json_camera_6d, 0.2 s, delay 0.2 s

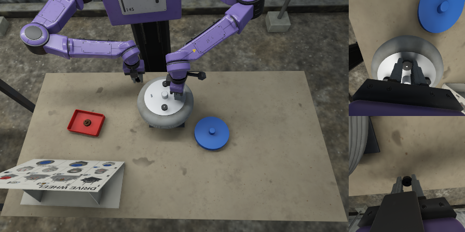R -185 -186 1091, 3 42 91, -100 8 0, 26. L 18 -92 911, 3 42 91, -19 89 -41, 25. Base. Camera 957, -3 -42 -91
{"right": {"position": [-0.185, -0.186, 1.091], "rotation": [0.072, 0.906, -0.418, -0.997, 0.080, 0.000], "gripper": 0.026}, "left": {"position": [0.018, -0.092, 0.911], "rotation": [0.982, 0.157, -0.101, -0.185, 0.894, -0.409], "gripper": 0.025}, "base": [0.000, 0.000, 0.000]}

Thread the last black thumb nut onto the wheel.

{"right": {"position": [-0.184, -0.186, 1.091], "rotation": [0.073, 0.906, -0.417, -0.997, 0.079, -0.001], "gripper": 0.000}, "left": {"position": [0.020, -0.091, 0.913], "rotation": [0.300, 0.861, -0.411, -0.953, 0.285, -0.100], "gripper": 0.000}, "base": [0.000, 0.000, 0.000]}
